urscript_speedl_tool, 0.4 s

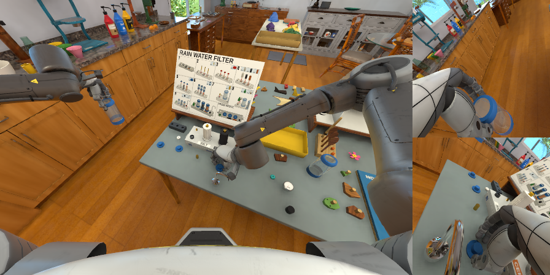R 65 569 305, 0 100 0, -65 0 76, 31, tips 15 27 134, 25 75 135, 7 74 135, -11 43 71. L -439 370 505, 0 100 0, 34 -1 -94, 51, tips 13 -16 134, 26 -84 136, 7 -82 135, -11 -47 60. Base. Head 0 50. Camera 594, 0 77 64, 100 0 0

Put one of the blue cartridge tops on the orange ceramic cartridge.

speedl(in_tool([0.000, 0.001, 0.004, 0.00, 0.00, 0.00]), a=5) # right
rq_move(184) # right
set_thumb([0.002, 0.007, -0.001]) # right
set_index([0.000, -0.006, 0.000]) # right
set_middle([0.000, -0.005, -0.001]) # right
set_ring([0.000, 0.000, 0.000]) # right
speedl(in_tool([0.001, 0.001, -0.001, 0.00, 0.00, 0.00]), a=5) # left
rq_move(167) # left
set_thumb([0.000, 0.000, 0.000]) # left
set_index([0.000, 0.000, 0.000]) # left
set_middle([0.000, 0.000, 0.000]) # left
set_ring([0.000, 0.000, 0.000]) # left
set_base([0.000, 0.000, 0.000])
set_head([0.00, 0.00])
